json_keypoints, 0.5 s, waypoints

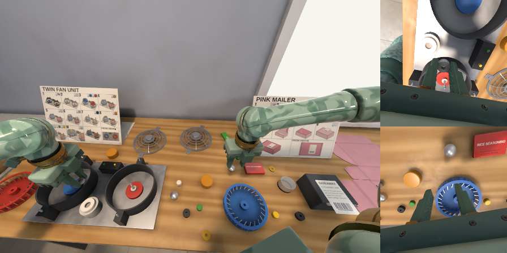R 349 -283 941, 0 1 -100, -24 -97 -1, 41. L 460 242 959, 0 -1 -100, 92 -39 0, 21. Base. Camera 143 -28 1385, 70 -25 -67, -34 -94 0
{"right": {"points": [348.8, -283.8, 1060.9, 356.5, -253.3, 941.2, 342.1, -312.0, 940.6]}, "left": {"points": [460.4, 243.1, 1079.2, 478.6, 234.2, 959.1, 441.1, 250.1, 959.2]}, "base": [0.0, 0.0, 0.000]}

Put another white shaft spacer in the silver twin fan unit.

{"right": {"points": [348.9, -284.0, 1060.8, 356.5, -253.5, 941.1, 342.2, -312.3, 940.5]}, "left": {"points": [534.4, 341.1, 1045.9, 543.9, 336.9, 926.0, 525.5, 344.7, 925.9]}, "base": [-0.2, -0.1, 0.000]}
